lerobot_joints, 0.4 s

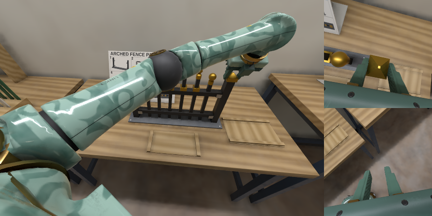R joints 127 95 -73 120 138 -123 -113, 408 -463 394, 50 0 -86, 0 -100 0, 28. L joints 103 -1 -70 44 86 -116 -73, 722 83 284, 43 24 -87, 50 -87 1, 39. Torso joints 233. Base. Head 35 44. Camera 180 47 550, 59 42 -69, 58 -82 0
{"right_j1.pos": 126.7, "right_j2.pos": 95.5, "right_j3.pos": -73.1, "right_j4.pos": 119.7, "right_j5.pos": 138.3, "right_j6.pos": -122.8, "right_j7.pos": -112.8, "right_grip.pos": 26, "left_j1.pos": 103.1, "left_j2.pos": -1.2, "left_j3.pos": -69.7, "left_j4.pos": 44.4, "left_j5.pos": 85.9, "left_j6.pos": -115.7, "left_j7.pos": -72.5, "left_grip.pos": 36, "t1.pos": 232.6, "forward.pos": 0.0, "left.pos": 0.0, "turn_left.pos": 0.0, "pan.pos": 35.3, "tilt.pos": 43.8}

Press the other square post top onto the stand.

{"right_j1.pos": 126.7, "right_j2.pos": 95.5, "right_j3.pos": -73.1, "right_j4.pos": 119.7, "right_j5.pos": 138.4, "right_j6.pos": -122.8, "right_j7.pos": -112.8, "right_grip.pos": 26, "left_j1.pos": 102.5, "left_j2.pos": -0.8, "left_j3.pos": -69.9, "left_j4.pos": 45.4, "left_j5.pos": 85.8, "left_j6.pos": -115.7, "left_j7.pos": -71.9, "left_grip.pos": 1, "t1.pos": 232.6, "forward.pos": 0.0, "left.pos": 0.0, "turn_left.pos": 0.0, "pan.pos": 35.3, "tilt.pos": 43.8}
